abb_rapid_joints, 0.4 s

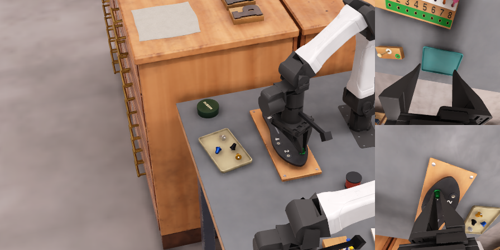R joints 18 -2 123 60 91 75, 275 -187 831, 0 -2 -100, 84 55 -1, 12. L joints -1 24 78 77 88 2, 396 295 889, 1 -4 -100, -4 100 -4, 75. Camera 725 1032 2048, -8 -75 -66, -99 16 -6
T_ROB_R: MoveAbsJ [18.1,-1.9,122.6,59.7,90.8,74.9], vmax, fine, tool0;
T_ROB_R: g_MoveTo 12.2;
T_ROB_L: MoveAbsJ [-0.5,23.9,78.4,77.4,87.7,1.9], vmax, fine, tool0;
T_ROB_L: g_MoveTo 75.0;

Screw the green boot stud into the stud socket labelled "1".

T_ROB_R: MoveAbsJ [18.8,-8.5,128.6,60.3,91.0,114.3], vmax, fine, tool0;
T_ROB_R: g_MoveTo 2.2;
